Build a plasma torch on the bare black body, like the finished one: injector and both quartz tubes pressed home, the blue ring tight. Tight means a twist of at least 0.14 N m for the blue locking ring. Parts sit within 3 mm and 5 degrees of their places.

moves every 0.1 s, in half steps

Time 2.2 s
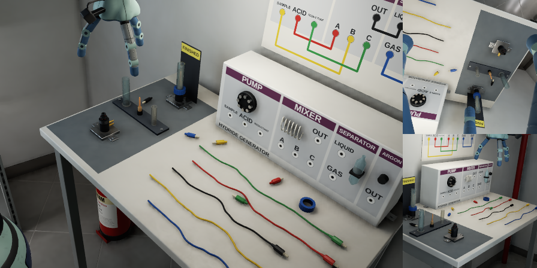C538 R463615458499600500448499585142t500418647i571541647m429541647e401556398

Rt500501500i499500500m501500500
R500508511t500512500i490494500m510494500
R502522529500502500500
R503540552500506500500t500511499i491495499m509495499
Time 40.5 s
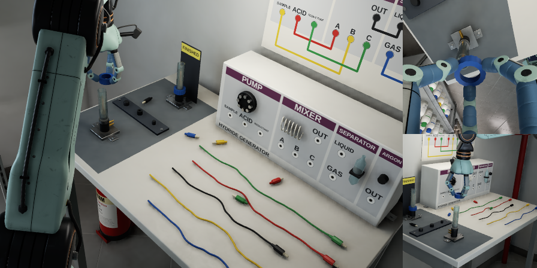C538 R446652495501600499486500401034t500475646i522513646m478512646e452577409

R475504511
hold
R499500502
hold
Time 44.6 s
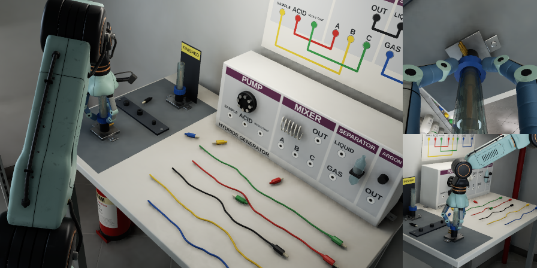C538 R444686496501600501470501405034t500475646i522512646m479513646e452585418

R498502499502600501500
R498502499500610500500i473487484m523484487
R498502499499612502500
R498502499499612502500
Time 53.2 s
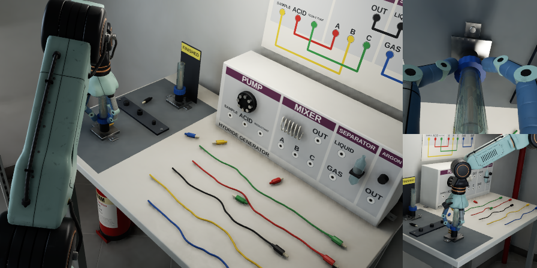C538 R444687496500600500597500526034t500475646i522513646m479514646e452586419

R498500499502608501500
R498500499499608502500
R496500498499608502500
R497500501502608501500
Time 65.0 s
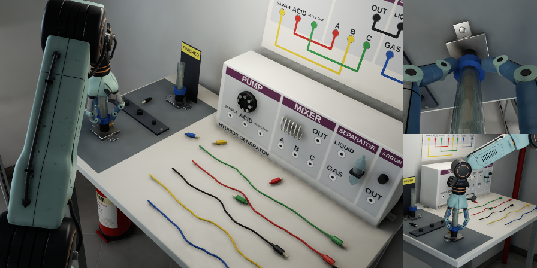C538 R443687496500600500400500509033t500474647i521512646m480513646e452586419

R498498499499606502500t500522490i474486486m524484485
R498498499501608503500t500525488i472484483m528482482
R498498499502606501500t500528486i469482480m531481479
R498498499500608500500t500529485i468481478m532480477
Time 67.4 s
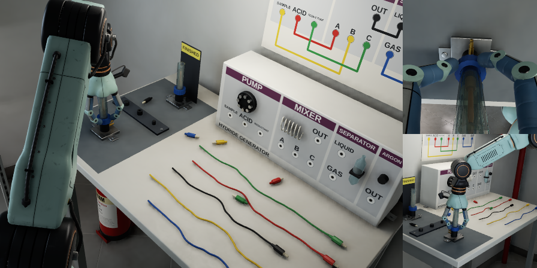C538 R443687496500600500530500404033t500476646i525505646m486520645e452586419

hold
R498498499500502500500i460495477m521465477
Rt501527486i460496478m521464477
Rt501527485i460497477m520463476
Rt501521490i467495483m518470483
Rt500508497i489498496m508492496
R498500499t500499500i501500500m500501500
Rt500497500i503502500m498501500
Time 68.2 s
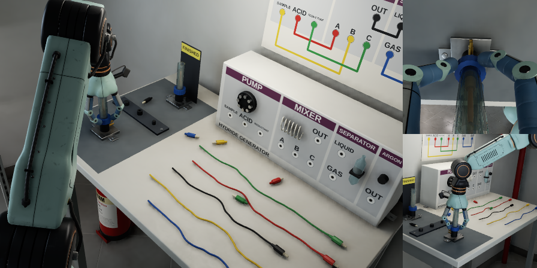C538 R443687496500600500529500404037t500474646i527505646m485521646e452586419

R498502499t500495500i503503500m495501500
Rt500483500i513512500m482506500
R500498500t500484500i515514499m478503500
R500482500t500489500i509514500m483501501
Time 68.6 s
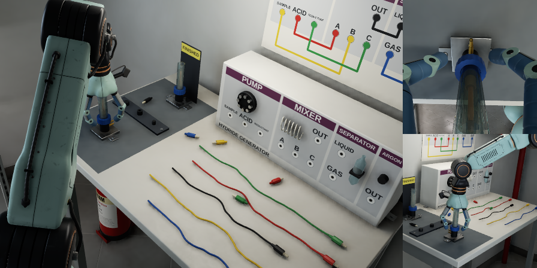C538 R443686496500600500528500404066t500458647i538516646m468524646e452586419

R499462502i502507500m492498500
R500438500500496500500m498498500
R500420500500490500500i498501500
R500404500500486500500
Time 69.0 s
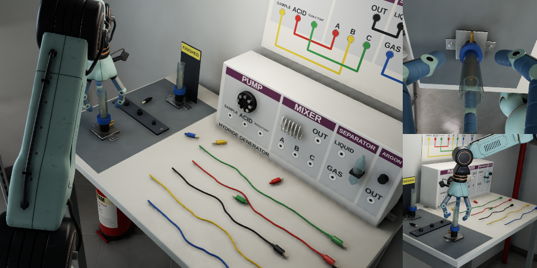C538 R443671496500600500533500406070t500457647i538521646m463522646e452582415

R497398497498484499500
R485402484498482499500
R470412469500482500500
R450432451500482500500
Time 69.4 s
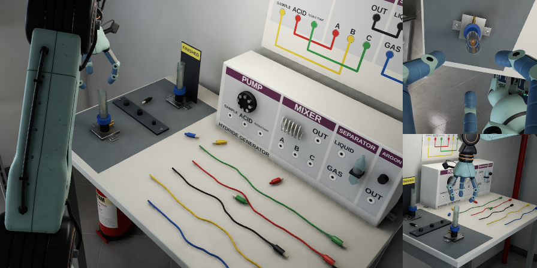C538 R438651491500600501545501411070t500457647i538522646m463522646e450575407

R439454440498484499500
R449468448498488499500
R464478464499492502500
R481490483499496502500
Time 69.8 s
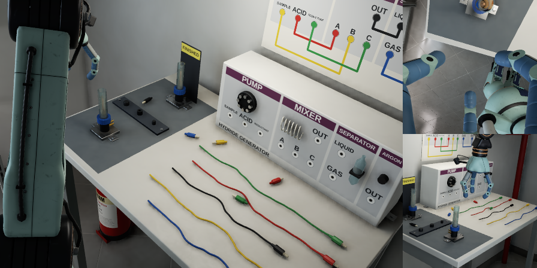C538 R428644481500600501553501415070t500457647i538522646m463522646e448569398

hold
hold
R500500500
hold
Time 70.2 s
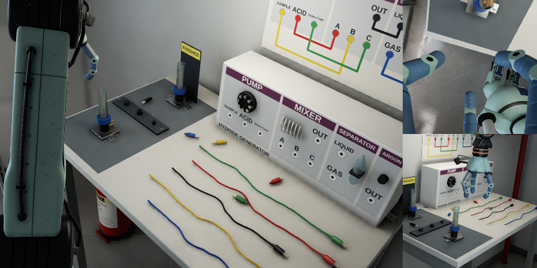C538 R428644481500600500553500415070t500457647i538522646m463522646e448568398

hold
hold
hold
hold
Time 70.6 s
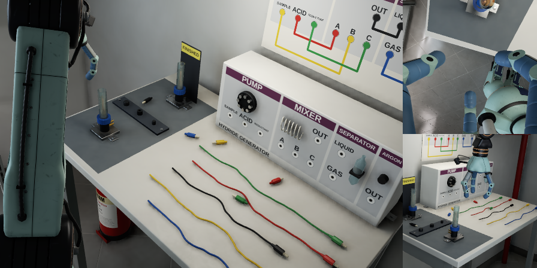C538 R428644481500600500553500415070t500457647i538522646m463522646e448568398

hold
hold
hold
hold
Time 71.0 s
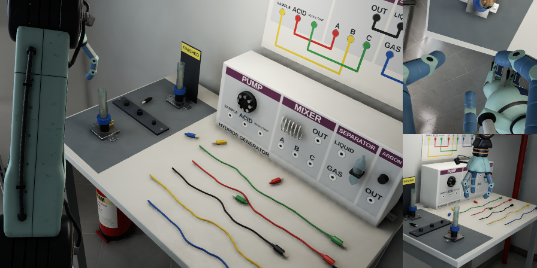C538 R428644481500600500553500415070t500457647i538522646m463522646e448568398

done
